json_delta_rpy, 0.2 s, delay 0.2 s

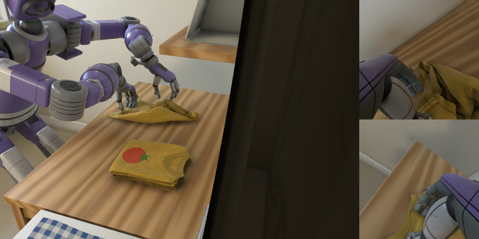R 311 221 16, 0 2 -100, -3 100 2, 36, tips 14 21 124, 21 72 125, 4 72 125, -13 73 122. L 476 269 78, 0 0 -100, -98 -20 0, 36, tips 15 -21 124, 21 -72 125, 4 -73 125, -13 -73 122. Base. Camera 947 -734 592, -32 81 -49, 92 39 3

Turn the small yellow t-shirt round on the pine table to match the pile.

{"right": {"grip": 0.39}, "left": {"position": {"x": -0.1, "y": -0.2, "z": -6.1}}}
